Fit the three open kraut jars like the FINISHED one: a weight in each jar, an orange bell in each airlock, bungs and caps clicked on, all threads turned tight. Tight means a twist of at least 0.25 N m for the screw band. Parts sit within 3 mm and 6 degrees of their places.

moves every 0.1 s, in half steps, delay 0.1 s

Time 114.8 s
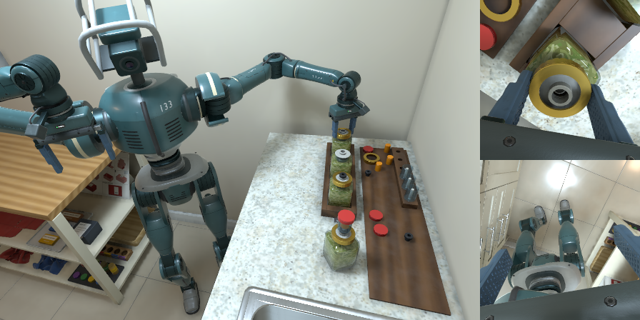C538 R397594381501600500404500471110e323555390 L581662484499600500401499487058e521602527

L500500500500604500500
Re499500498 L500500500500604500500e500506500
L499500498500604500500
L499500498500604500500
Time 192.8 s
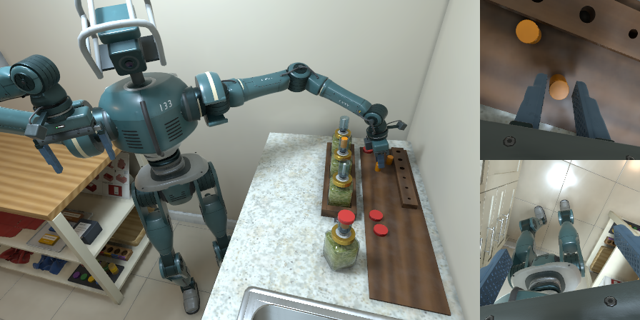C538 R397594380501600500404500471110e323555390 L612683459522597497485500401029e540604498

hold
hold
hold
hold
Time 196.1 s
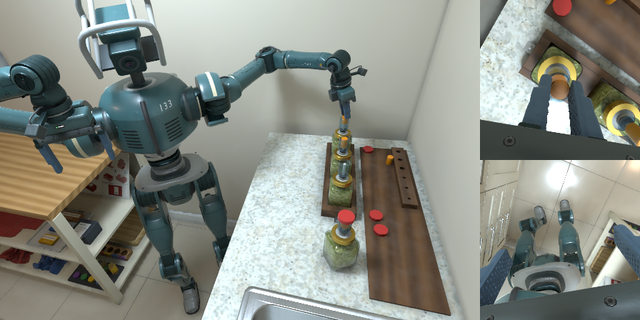C538 R397594380501600500404500471110e323555390 L582642484522597504510501400020e515597532

hold
hold
L500500500500500500510
L500500500500500500507
hold
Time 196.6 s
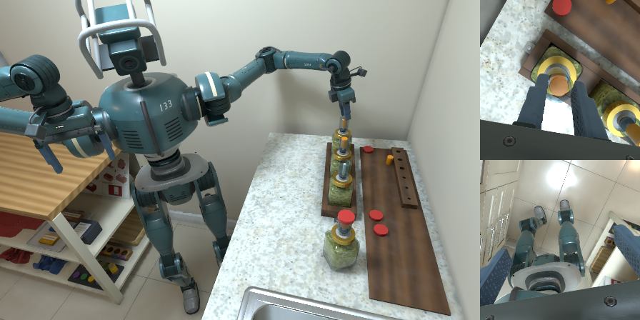C538 R397594380501600500404500471110e323555390 L582642484522597503510501400030e515597532

hold
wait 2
L502474499
L506452498499502498507e510496490
L517454493500502497500e515498487
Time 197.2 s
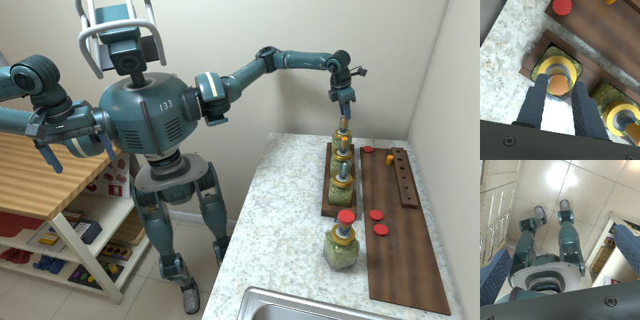C538 R397594380501600500404500471110e323555390 L583640484522597503510501400027e516597532

L531474488501502494500
L551506482500504493500
L566536476500506490500
L573556471501506487500
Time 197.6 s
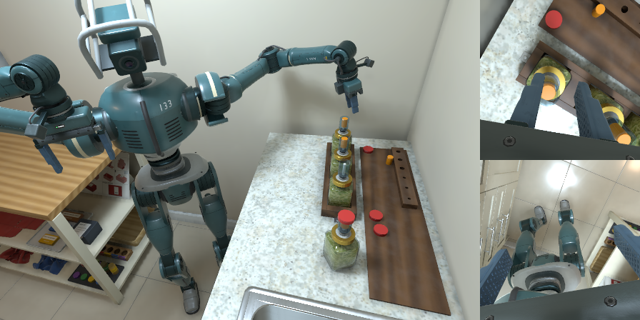C538 R397594380501600499404500471110e323555390 L589635481526597503508501400034e520597529

L574564470501506487500
L577566471501506487500
L577566471501506487500
L577566471500506486500
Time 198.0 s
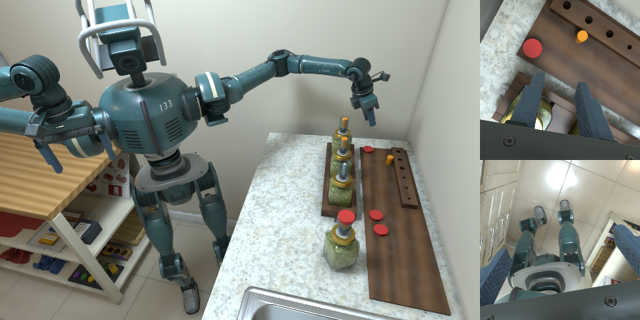C538 R397594380501600500404500471110e323555390 L605648475534594502503501400034e527598520

L575566472500506486500
L568568475501506487500
L557570477500504490500
L539560485500502493500
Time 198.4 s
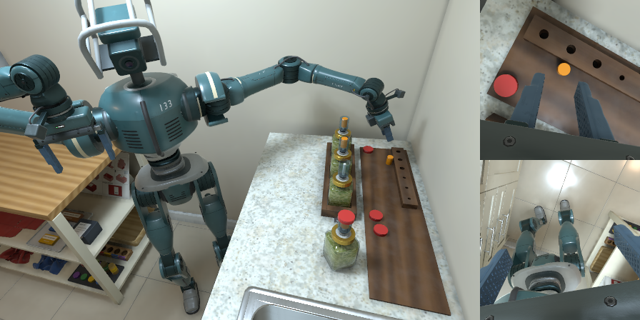C538 R397594380501600499404500471110e323555390 L621662469542591501499501400034e535601509

L521546492499502496500
L509526499
L503510500
hold
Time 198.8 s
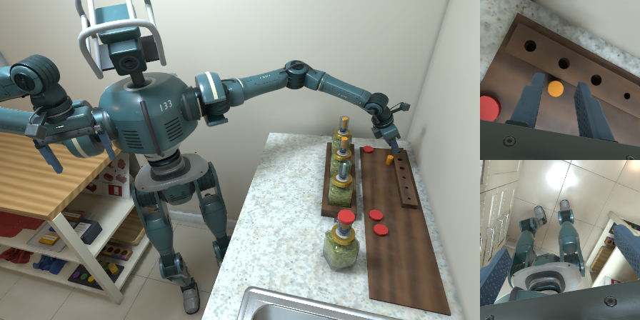C538 R397594380501600500404500471110e323555390 L626672467544590500498501400034e538603502

hold
L500524500499500498495
L500546500
L500550500
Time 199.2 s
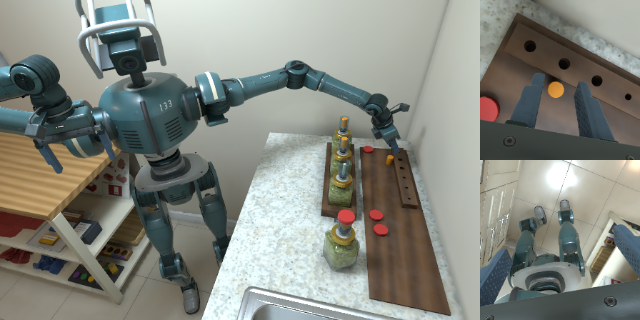C538 R397594380501600500404500471110e323555390 L626674467545589499498500400030e538603502

L500538500
L500522500
hold
hold
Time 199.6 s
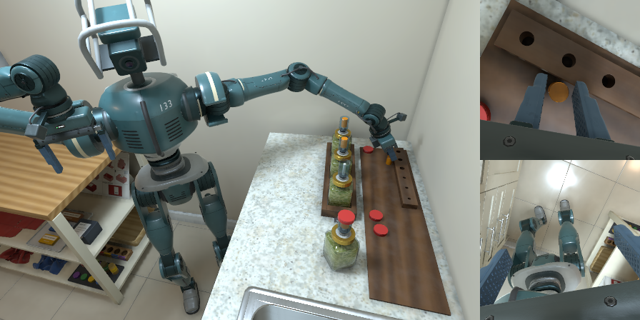C538 R397594380501600500404500471110e323555390 L626682467545589499498500400029e540604499

L500498500500500500481
hold
hold
hold
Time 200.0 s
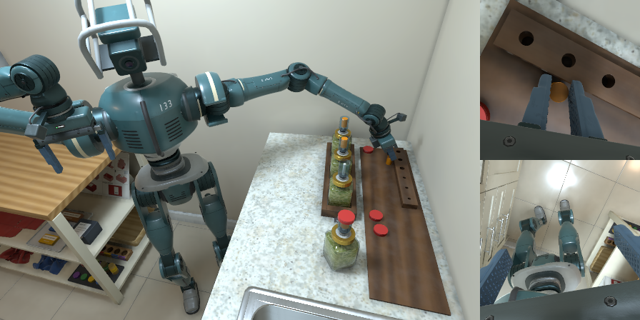C538 R397594380501600500404500471110e323555390 L626682467545589499498500400020e540604499

hold
hold
L496470498
L493438493500502500500e490496531
L479418483500504500500e484496540
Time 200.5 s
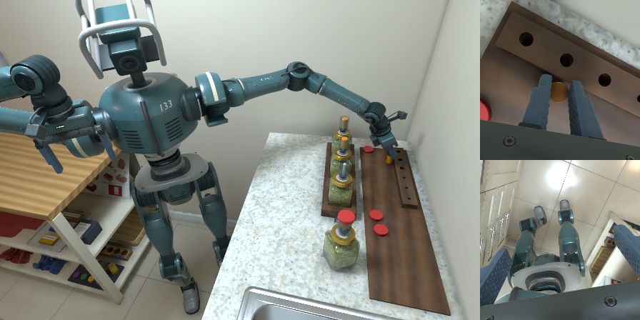C538 R397594380500600500404500471110e323555390 L626678467545589499498500400020e539603500

L462416470500508500500
L445424456500512500500
L433438447500516500500
L426446440501518502500
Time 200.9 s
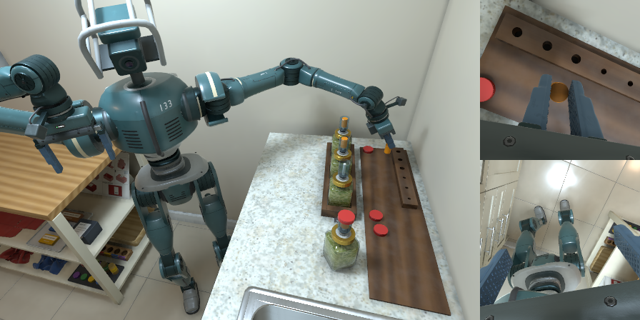C538 R397594380501600500404500471110e323555390 L619663461545589497492500400020e535602509

L423450439501518502500
L423450439500516500500e494502512
L423450439500516500500e498506504
L423450439501518502500
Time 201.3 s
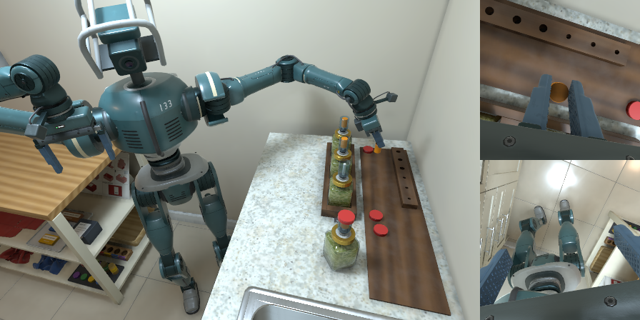C538 R397594380500600500404500471110e323555390 L603651448545589491480501402020e533601513

L423452439500518503500
L422452437500518503500
L422450437500518500500
L422450437500518500500
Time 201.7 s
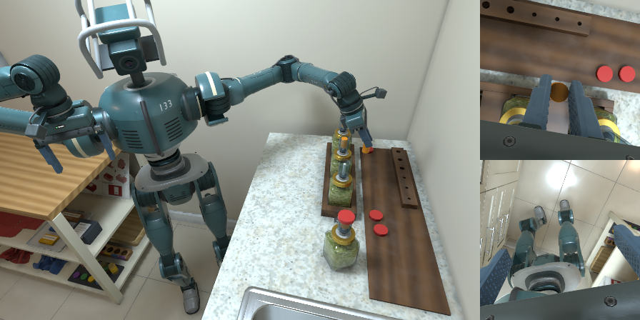C538 R397594380500600500404500471110e323555390 L586640436543589486467501405020e533601512

L423452439501516502500
L431462446501514502500
L441476454500514500500
L460500467498510501500
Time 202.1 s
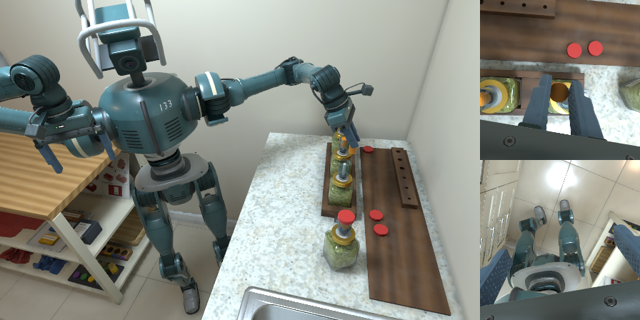C538 R397594380500600500404500471110e323555390 L569630422541589481455502411020e537601505

L476518480498506501500
L490520492
hold
hold
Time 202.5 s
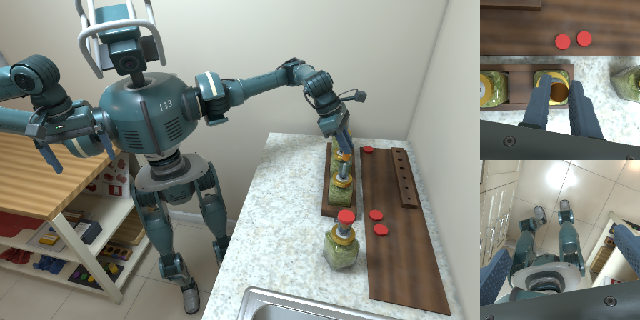C538 R397594380501600500404500471110e323555390 L564632418540589479452501412020e538601503

hold
L500512500
L500526500
L500534500
L500534500e500506503
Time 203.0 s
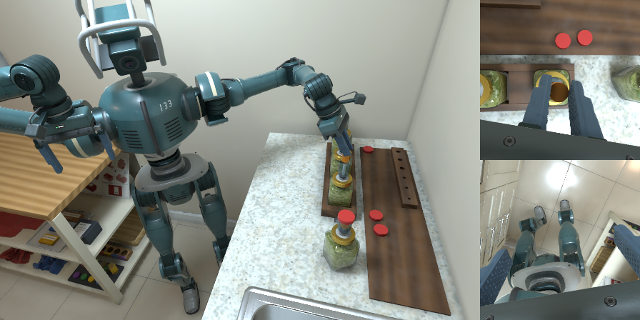C538 R397594380501600500404500471110e323555390 L564635418540589479452501412020e538601504

L500530500
L499526498
L498516501
hold
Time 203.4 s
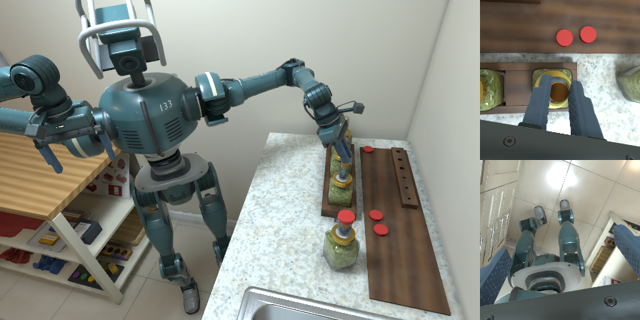C538 R397594380501600500404500471110e323555390 L564640419540589479452501412020e537602505

hold
L500500500
L500500500501500502510
L500500500501500502507
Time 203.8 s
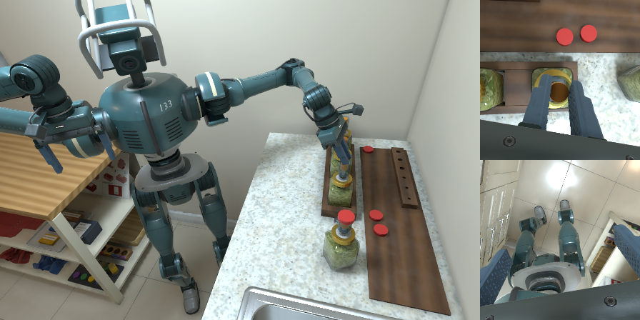C538 R397594380501600500404500471110e323555390 L564642419540589479452501412020e537602505

hold
hold
hold
hold
L502474496
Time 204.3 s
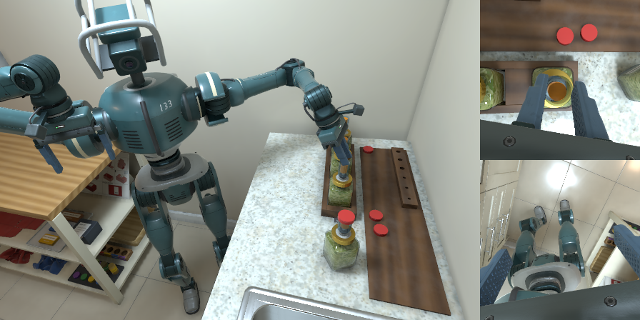C538 R397594380501600500404500471110e323555390 L564642419539589479452501412027e537602505

L505452494500500500525
L510454486502502503500
L519474475506504508500
L532506458508508511500
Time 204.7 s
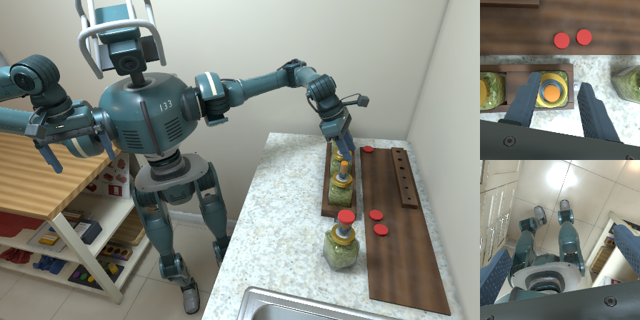C538 R397594381501600499404500471110e323555390 L565634417538590479451501413041e539602502

L538536446510510515500
L542556439511510516500
L546562436511510519500
L546566436513510518500
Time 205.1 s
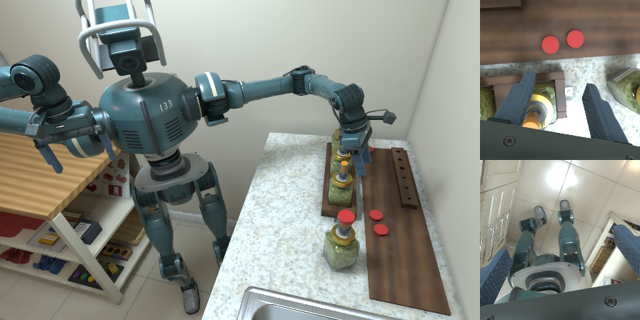C538 R397594380501600499404500471110e323555390 L574642405525596484445501417052e543603487

L545568439511510516500
L540576445510510515500
L536582453508508511500e494516414
L526588464507506507500
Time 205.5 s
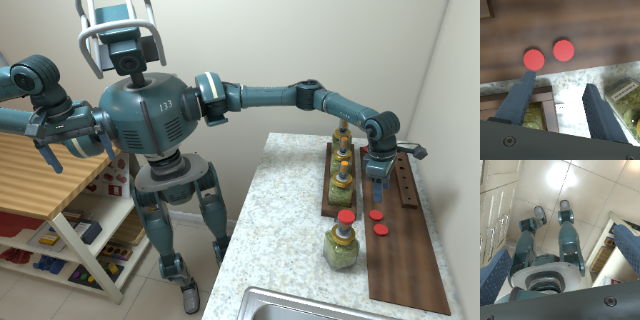C538 R397594380501600499404500471110e323555390 L583657392511599491439500421052e544607467

L518586477505504504500
L509576489
L505556497
L502528499
